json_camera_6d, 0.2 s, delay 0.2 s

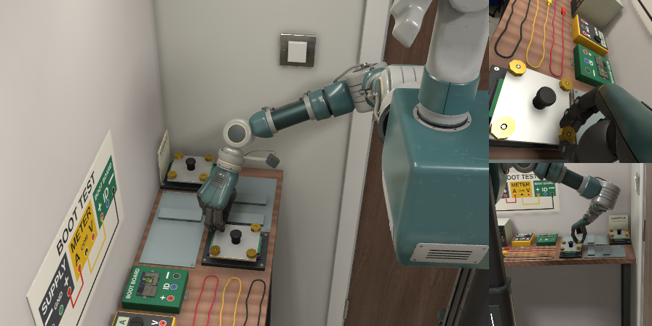R -55 144 1547, -2 78 62, -51 53 -68, 14, tips 12 32 123, 24 60 125, 5 63 126, -9 40 60, -21 40 54. Base. Camera 1108, 0 -79 -62
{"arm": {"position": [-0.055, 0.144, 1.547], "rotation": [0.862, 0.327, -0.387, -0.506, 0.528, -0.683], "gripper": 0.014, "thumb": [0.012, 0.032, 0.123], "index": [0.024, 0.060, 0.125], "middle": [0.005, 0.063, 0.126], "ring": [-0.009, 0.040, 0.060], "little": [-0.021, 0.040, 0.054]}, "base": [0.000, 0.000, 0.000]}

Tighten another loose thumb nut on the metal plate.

{"arm": {"position": [-0.057, 0.143, 1.548], "rotation": [0.412, 0.584, -0.699, -0.911, 0.246, -0.331], "gripper": 0.000, "thumb": [0.019, 0.057, 0.114], "index": [0.021, 0.048, 0.121], "middle": [0.005, 0.048, 0.119], "ring": [-0.009, 0.041, 0.057], "little": [-0.021, 0.041, 0.052]}, "base": [0.000, 0.000, 0.001]}
